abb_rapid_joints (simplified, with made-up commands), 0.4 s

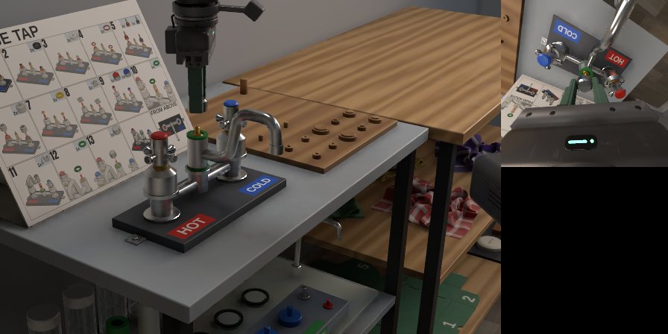R joints -86 48 61 0 71 -169, 171 606 175, 1 0 -100, -96 27 -1, 29. Torso joints 476. Base. Camera -925 768 546, 89 -20 -40, -21 -98 1
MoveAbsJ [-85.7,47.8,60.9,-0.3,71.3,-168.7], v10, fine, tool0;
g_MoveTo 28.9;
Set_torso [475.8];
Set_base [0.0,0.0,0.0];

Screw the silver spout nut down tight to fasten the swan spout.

MoveAbsJ [-86.0,48.9,61.5,0.2,69.5,-169.1], v50, fine, tool0;
g_MoveTo 0.0;
